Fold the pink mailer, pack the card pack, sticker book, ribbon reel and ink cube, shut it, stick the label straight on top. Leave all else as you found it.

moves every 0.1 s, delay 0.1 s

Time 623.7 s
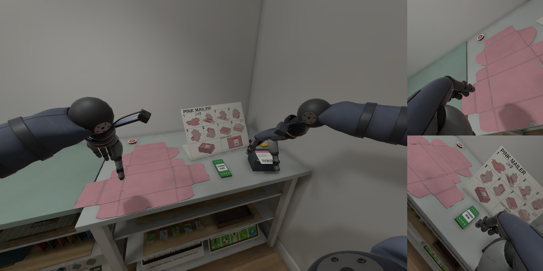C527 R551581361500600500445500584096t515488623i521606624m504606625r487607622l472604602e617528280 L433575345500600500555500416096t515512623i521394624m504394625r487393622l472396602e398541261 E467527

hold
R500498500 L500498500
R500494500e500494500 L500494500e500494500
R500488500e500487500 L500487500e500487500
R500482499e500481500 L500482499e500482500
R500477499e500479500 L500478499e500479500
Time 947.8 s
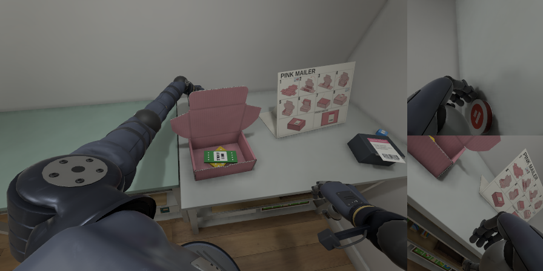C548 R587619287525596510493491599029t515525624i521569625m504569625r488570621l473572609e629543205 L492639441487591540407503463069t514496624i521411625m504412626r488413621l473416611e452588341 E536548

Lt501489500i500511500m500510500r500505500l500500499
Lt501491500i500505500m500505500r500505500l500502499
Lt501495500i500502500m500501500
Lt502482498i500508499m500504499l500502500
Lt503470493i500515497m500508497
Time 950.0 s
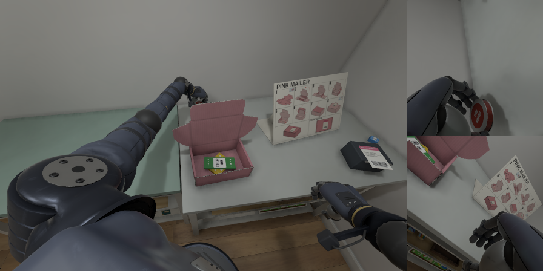C548 R587619286525596510493491599029t515525624i521569625m504569625r488570621l473572609e629543204 L492640441487591539407503463048t514484624i521420625m504422625r488429621l473427609e453588340 E536548

hold
R500499500 L492487490
L485475479500501500500
L479469472499501499500
L477467468
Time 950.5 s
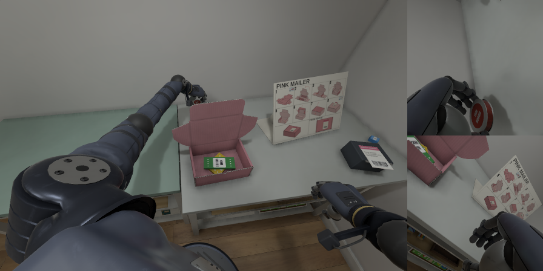C548 R586619286525596510493491599029t515525624i521569625m504569625r488570621l473572609e629543204 L489635436487591540407503463048t514484624i521420625m504422625r488429621l473427609e442591337 E536548

L476471464
L474478460t502470492i500520496
L471486457499501500500
L469493456
L471497459i498521496m501508498e449471473
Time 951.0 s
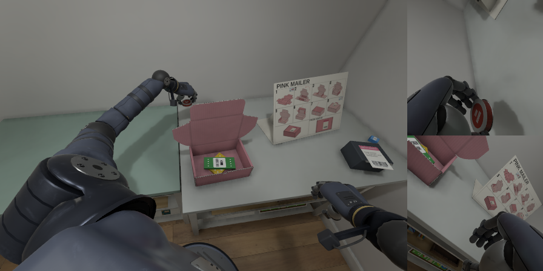C548 R587619287525596510493491599029t515525624i521569625m504569625r488570621l473572609e629543204 L475622417489591539407504464046t514483624i522420625m504425625r488429621l473427609e414589326 E536548

L476499464t503472493i498520496m501507498
L481499468499501500500t503473494i498520497e469478477
L482499468t503474494i498519497e478502471
L478499466m501507499e482517464
L474499463t503475495
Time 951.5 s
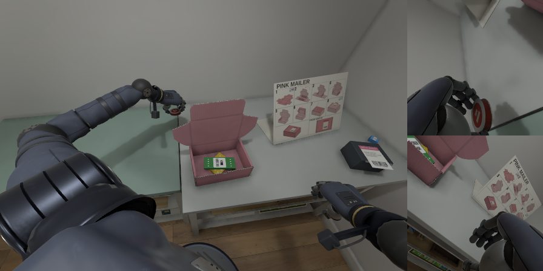C548 R587619287525596510493491599029t515525624i521569625m504569625r488570621l473572609e629543204 L463621397489591539406504465046t514483624i522420626m504425625r488429621l473427609e393580312 E536548

L471499459
L469499457
L469498456
L472498454500501501500
L479499451
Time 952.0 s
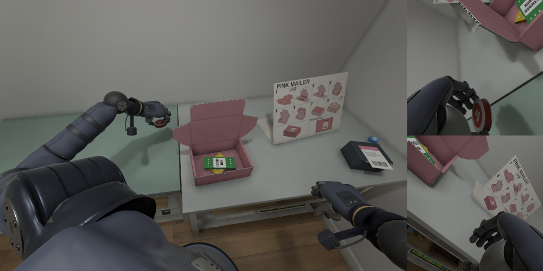C548 R587619287525596510493491599029t515525624i521569625m504569625r488570621l473572609e629543204 L448620375490591539406504465046t514484624i522420626m504425625r488429621l473427609e387592286 E536548

L487500449498501500500
L499500450496504497500
L507500452494507494500
L511500453492509491500e512513467
L513500454491510489500e516516469
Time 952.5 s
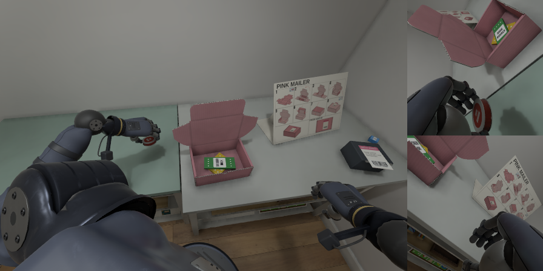C548 R587619287525596510493491599029t515525624i521569625m504569625r488570621l473572609e629543204 L443620348496593536405507471046t514484624i522420626m504425625r488429621l473427609e387597259 E536548

L515500454492511487500
L518500456493511487500
L529501466492511488500
L541501478491510490500
L548500494489509497500
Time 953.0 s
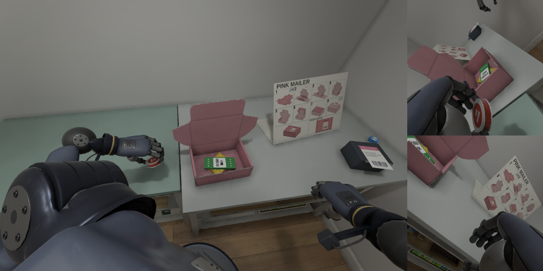C548 R587619287525596510493491599029t515525624i521569625m504569625r488570621l473572609e629543205 L455620325522595521404525488046t514484624i522420626m504425625r488429621l473427609e394602245 E536548

L550499505487508504500
L547499508487506510500
L542500507490503514500
L537499507494501516500t504474494m501507498
L533499507497499516500
